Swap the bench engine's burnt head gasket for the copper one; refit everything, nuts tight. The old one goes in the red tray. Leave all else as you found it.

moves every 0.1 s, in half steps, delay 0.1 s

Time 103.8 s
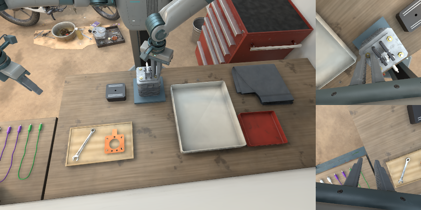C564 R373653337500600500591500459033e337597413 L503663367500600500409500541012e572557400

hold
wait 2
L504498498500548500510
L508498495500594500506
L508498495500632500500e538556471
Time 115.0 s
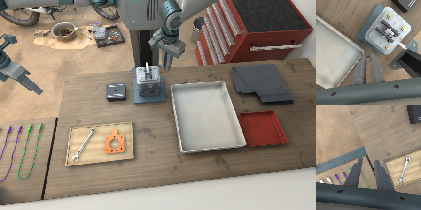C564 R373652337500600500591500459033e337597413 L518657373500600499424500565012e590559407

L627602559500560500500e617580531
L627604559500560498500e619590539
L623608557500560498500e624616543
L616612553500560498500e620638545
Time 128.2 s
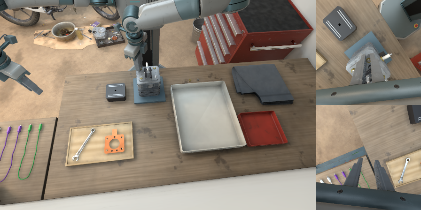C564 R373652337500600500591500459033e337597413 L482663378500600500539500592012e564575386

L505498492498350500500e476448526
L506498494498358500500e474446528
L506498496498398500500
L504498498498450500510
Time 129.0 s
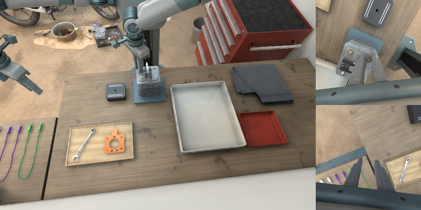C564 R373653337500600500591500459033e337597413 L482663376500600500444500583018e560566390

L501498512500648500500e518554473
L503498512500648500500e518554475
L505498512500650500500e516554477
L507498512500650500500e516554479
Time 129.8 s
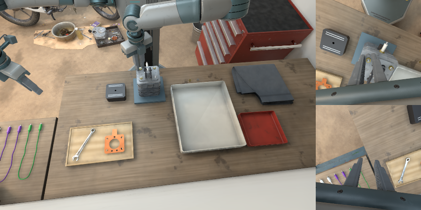C564 R373652337500600500591500459033e337597413 L483663379500600500587500550018e566582383

L500498502500476500500
L498498500500416500500
L496498498500374500500e483462513
L496498496500356500500
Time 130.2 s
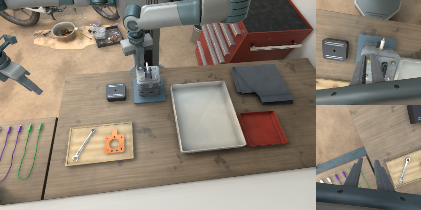C564 R373653337500600500591500459033e336597413 L483663379500600500592500539012e567583383

L498498496500352500500
L498498494500352500500e477450520
L500498494500350500500
L501498492498350500500
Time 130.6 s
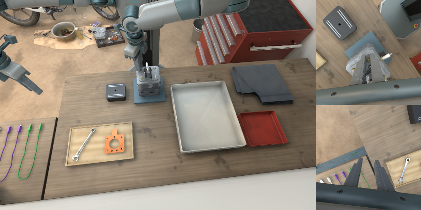C564 R373653337500600500591500459033e337597413 L482663378500600500538500592012e564575386

L503498492498350500500e478448526
L506498494498358500500e476448528
L506498496498398500500
L504498498498442500500
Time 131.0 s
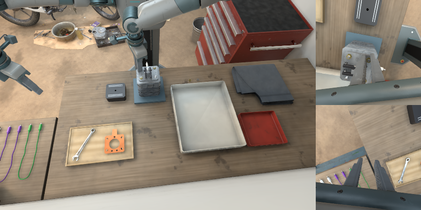C564 R373652337500600500591500459033e337597413 L482663376500600500448500586012e561566390

hold
hold
hold
hold
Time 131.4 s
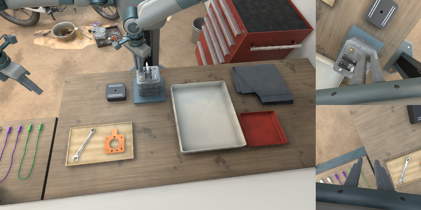C564 R373653337500600500591500459033e337597413 L482663376500600500428500570012e559563392

L500498504500548500510
L498498506500594500506
L499498508500632500500e518552471
L501498510500644500500e516554471
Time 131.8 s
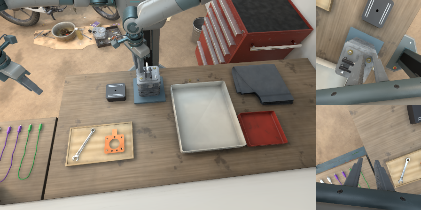C564 R373653337500600500591500459033e337597413 L482663376500600500443500582022e560566390

L501498512500648500500e516554473
L503500514500648500500e516556475
L505500512500650500500e516554477
L507498510500650500500
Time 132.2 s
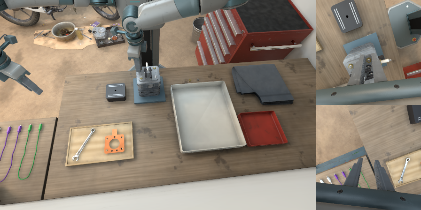C564 R373653337500600500591500459033e336597413 L482663378500600500521500598018e563574386

L509498509500650500500
L509498509500642500500
L507500508500602500500e509534487
L504498504500550500482
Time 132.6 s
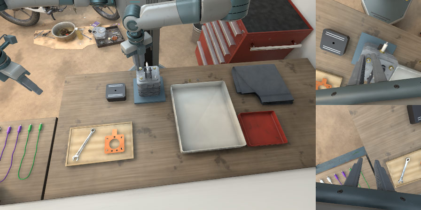C564 R373652337500600500591500459033e336597413 L482663379500600500581500558018e567583383

L500498500500476500500
L498498500500416500500
L496498498500374500500e483462513
L496498496500358500500
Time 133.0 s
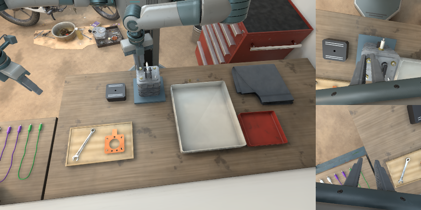C564 R373653337500600500591500459033e336597413 L482663379500600500589500546012e567583383

L498498494500352500500
L500498494500350500500e479450520
L501498492500350500500
L503498492498350500500
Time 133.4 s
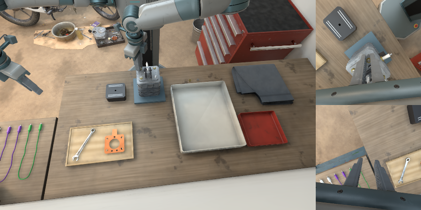C564 R373653337500600500591500459033e337597413 L482663378500600500529500596012e564576386

L505498492498350500500e476448526
L508498493498358500500e476448528
L506498496500398498500
L506498498500450498510
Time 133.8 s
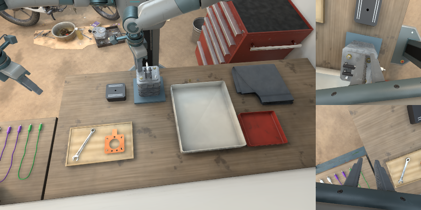C564 R373653337500600500591500459033e337597413 L482663376500600500448500586012e561567390

L502498502500524498506
L498498506498584500500
L499498510500626500500e516546475
L499498512500642500500
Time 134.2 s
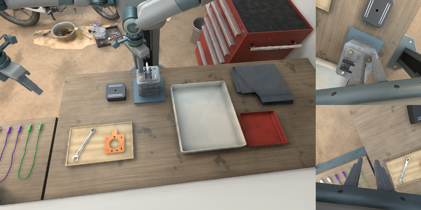C564 R373653337500600500591500459033e337597413 L482663376500600500444500583018e561566390

L501498512500648500500
L503500514500648500500
L505500512500650500500e516554477
L507498512500650500500e514550479
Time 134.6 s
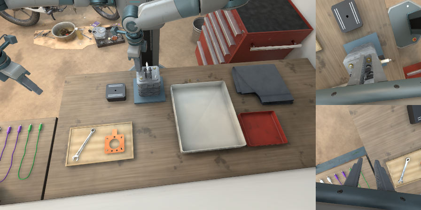C564 R373652337500600500591500459033e337597413 L482663378500600500521500598018e564575386

L509498509500650500500e513548481
L509498507500642500500e513548483
L506500506500602500500
L504498504500550500482
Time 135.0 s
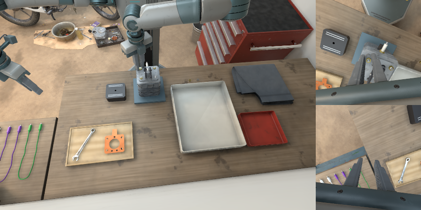C564 R373652337500600500591500459033e336597413 L483663379500600500587500550018e567582383

L500498502500476500500
L498498500500416500500
L496498498500374500500e483458513
L496498496500358500500
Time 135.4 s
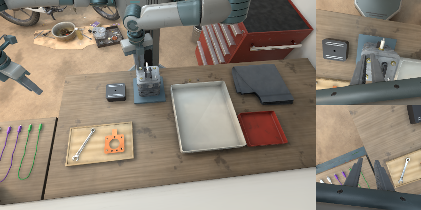C564 R373653337500600500591500459033e336597413 L482663379500600500589500546012e567583383

L498498494500352500500
L500498494500352500500
L501498492500350500500e480452522
L503498492500350500500e478448524
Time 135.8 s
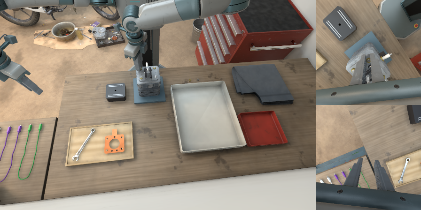C564 R373653337500600500591500459033e337597413 L482663378500600500529500596012e564576386

L505498492500350500500e476446526
L506498494498358500500
L506498496498396500500
hold
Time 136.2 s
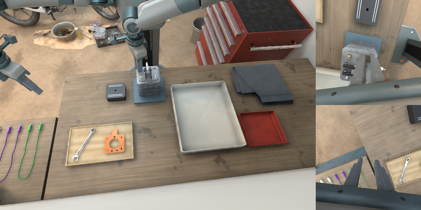C564 R373652337500600500591500459033e337597413 L482663376500600501449499586012e561567390

hold
hold
hold
hold
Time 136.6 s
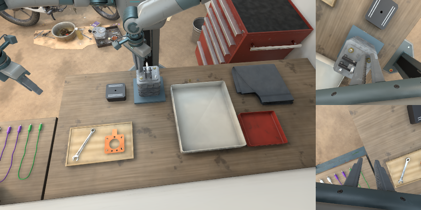C564 R373653337500600500591500459033e337597413 L482663376500600500429500570012e560564391

L500498504500546500510
L498498506500594500506
L499498510500632500500e514552473
L499498510500644500500e514554473
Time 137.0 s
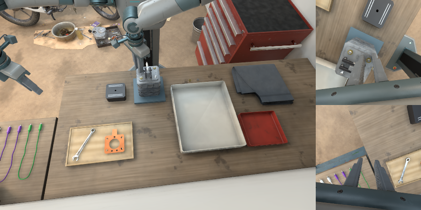C564 R373653337500600500591500459033e337597413 L482663376500600500443500582018e561567390

L501498512500648500500e514552475
L503498514500648500500e514554475
L505498512500650500500e516554477
L507498512500650500500e514556477
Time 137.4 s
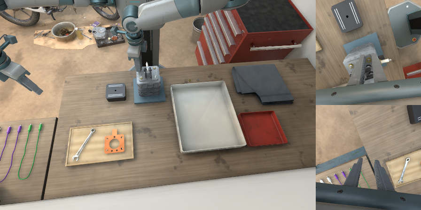C564 R373652337500600500591500459033e337597413 L482663378500600500521500598018e564575386

L509498509500650500500e512554479
L509500507500642500500e513546483
L506500506500602500500e507534487
L504498504500550500482
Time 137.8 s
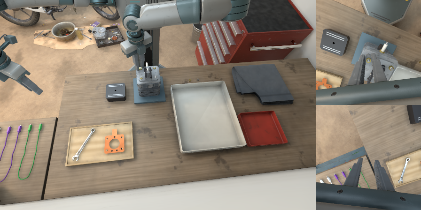C564 R373652337500600500591500459033e337597413 L483663379500600500586500550018e567583383

L500498502500476500500
L498498500500416500500
L496498498500374500500e483462513
L496498496500358500500
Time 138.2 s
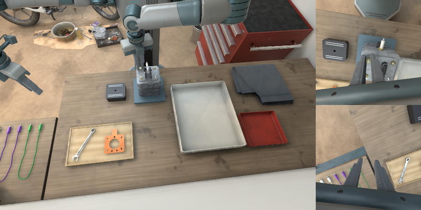C564 R373653337500600500591500459033e336597413 L483663379500600500592500539012e567583383

L498498494500352500500
L500498494498350500500
L501498492498350500500e480448522
L503498492498350500500e478446524
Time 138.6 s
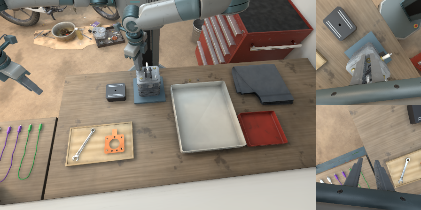C564 R373653337500600500591500459033e337597413 L482663378500600500539500592012e564576386

L505498492500350500500e476446526
L506498494500358500500
L506498496500398498500
L504498498498450498510
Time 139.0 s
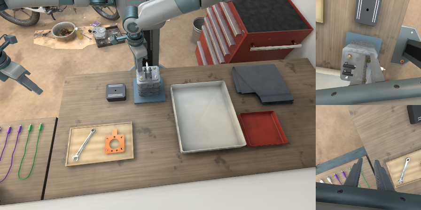C564 R373652337500600500591500459033e337597413 L482663376500600500448499586012e561567390

L502498502498524498506
L500498506498584500500
L499498510500626500500e516548473
L499498512500642500500e516554473
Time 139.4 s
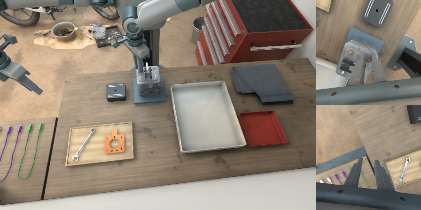C564 R373653337500600500591500459033e337597413 L482663376500600500444500583018e561567390

L501498512500648500500e516552475
L503498514500648500500e514554475
L505498512500650500500e514554477
L507500512500650500500e512556477
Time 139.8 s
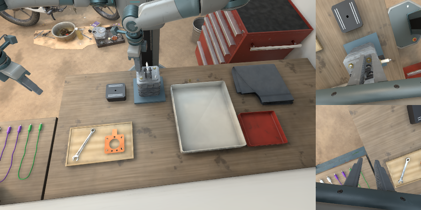C564 R373653337500600500591500459033e337597413 L482663377500600500511500599018e564575386

L509500509500650500500e512556479
L509500507500642500500e511548483
L506498506500602500500e507534487
L504498504500550500482
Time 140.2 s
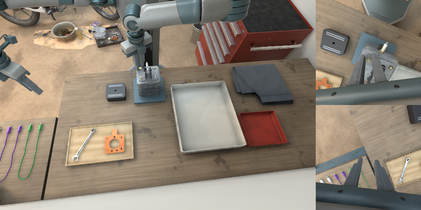C564 R373653337500600500591500459033e336597413 L483663379500600500586500550018e567583383

L500498502500476500500
L498498500500416500500
L496498498500374500500e483462513
L496498496500358500500
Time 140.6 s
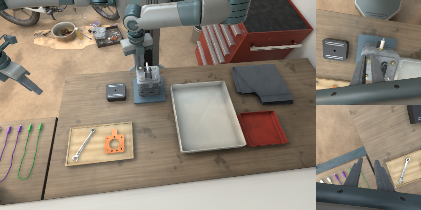C564 R373653337500600500591500459033e336597413 L482663379500600500589500546012e567584383

L498498494500352500500
L500498494500350500500e479452520
L502498494500350500500
L501498492498350500500
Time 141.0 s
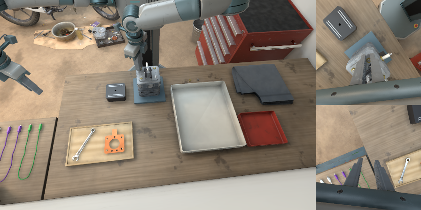C564 R373653337500600500591500459033e337597413 L482663378500600500529500596012e564576385

L503498492498350500500e478448524
L506498494498358500500e476448526
L506498496498398500500
L504498498498442500500
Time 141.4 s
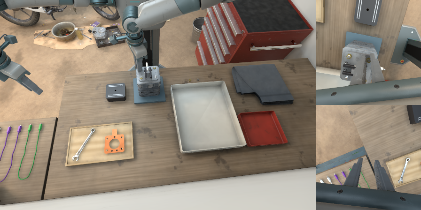C564 R373652337500600500591500459033e337597413 L482663376500600500457500590012e561568390

hold
hold
hold
hold
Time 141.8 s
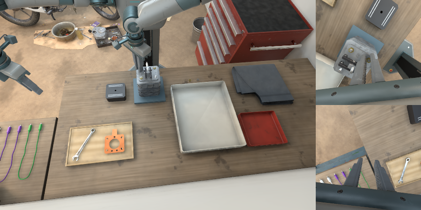C564 R373653337500600500591500459033e337597413 L482663376500600500428500570012e560565391

L500498504500548500510
L498498506500594500506
L499498508500632500500e514550473
L501500510500644500500
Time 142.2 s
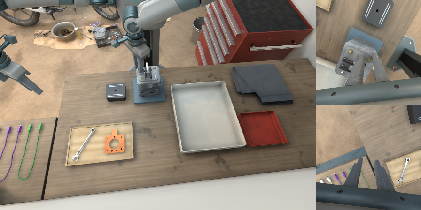C564 R373653337500600500591500459033e337597413 L482663376500600500443500582022e561567390

L501498512500648500500
L503498514500650500500
L505498512500650500500e514552477
L507500512500650500500e513548481
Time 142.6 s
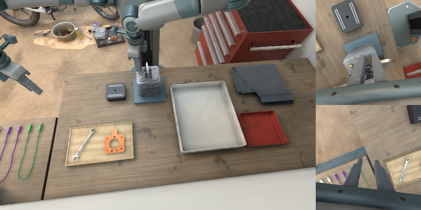C564 R373652337500600500591500459033e337597413 L482663378500600500521500598018e564576386

L509498509500648500500
L509498509500642500500
L506498506500602500500
L504500504500550500482
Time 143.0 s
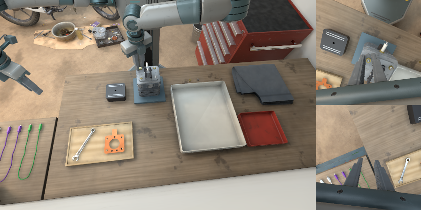C564 R373653337500600500591500459033e336597413 L483663379500600500586500550018e567583383

L500498502500476500500
L496498500500416500500e489470509
L496498498500374500500
L496498496500358500500
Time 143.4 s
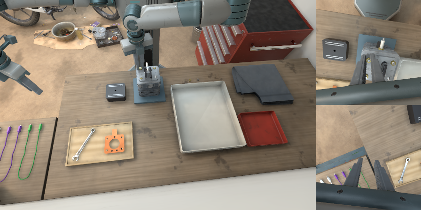C564 R373653337500600500591500459033e336597413 L482663379500600500589500546012e567584383

L498498496500352500500
L500498494500350500500e479452520
L500498494500350500500
L501498492498350500500
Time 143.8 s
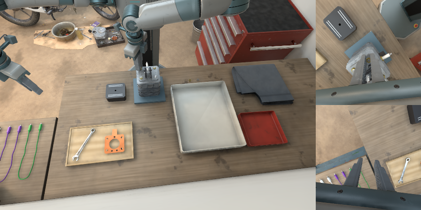C564 R373653337500600500591500459033e337597413 L482663378500600500529500596012e564577385

L503498492498350500500e478448524
L506498494498358500500e478450526
L506498496498398500500
L504498498498450500510
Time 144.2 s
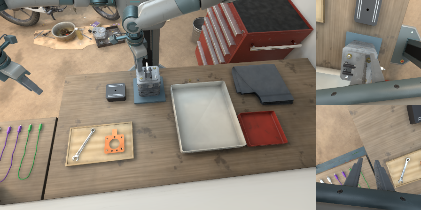C564 R373652337500600500591500459033e337597413 L482663376500600500448500586012e561568389

L502498502500524500506
L500498506500584500500
L499498510500626500500e512548473
L499500512500642500500e512550473
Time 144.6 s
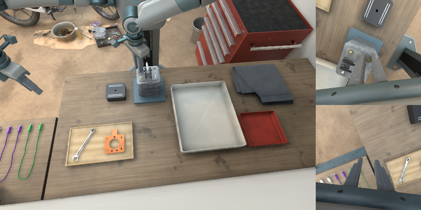C564 R373653337500600500591500459033e337597413 L482662376500600500444500583018e562568390

L501500512500648500500
L503500512500650500500
L505498512500650500500
L507498510500650500500e512552479
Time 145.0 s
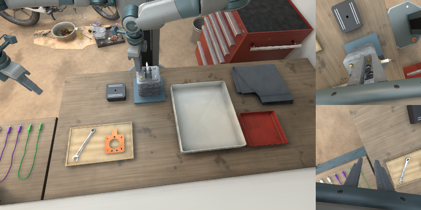C564 R373652337500600500591500459033e337597413 L482663377500600500511500599018e564576386

L509498509500648500500e513546483
L509498509500642500500e511542485
L507498508500602500500
L504498504500552500482
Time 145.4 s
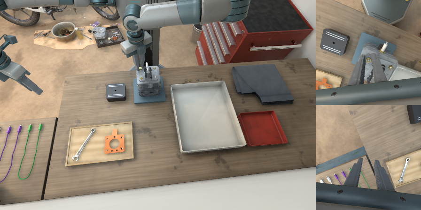C564 R373653337500600500591500459033e336597413 L483663379500600500586500550018e567583383

L502498502500486500500
L500498500500436500500
L498498500500402500500
L498496498500388500500e485466511
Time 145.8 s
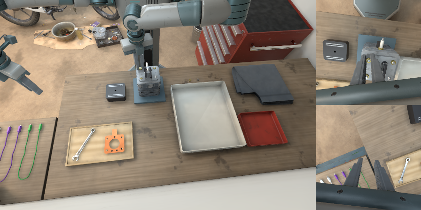C564 R373653337500600500591500459033e336597413 L483663379500600500591500542012e567584382

L498496496500384500500
L498496496500382500500
L500496496500382500500e483460515
L500494496498388500500
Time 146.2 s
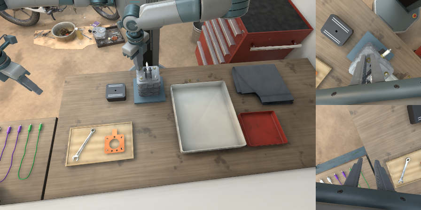C564 R373653337500600500591500459033e336597413 L482662378500600500549500587012e565579384

L502494498498420500500
hold
L502498500500482500500
hold
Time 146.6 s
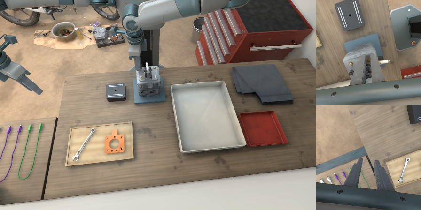C564 R373652337500600500591500459033e337597413 L482662377500600499501501600012e564573387

hold
hold
L502494502
L502488502
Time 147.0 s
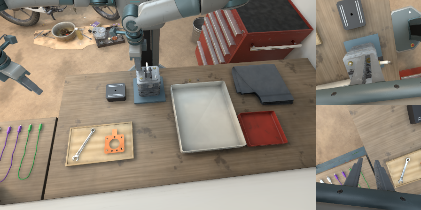C564 R373653337500600500591500459033e337597413 L481662377500600500499500600012e564573387

L502480504
L502472504
L508452505
L521432506
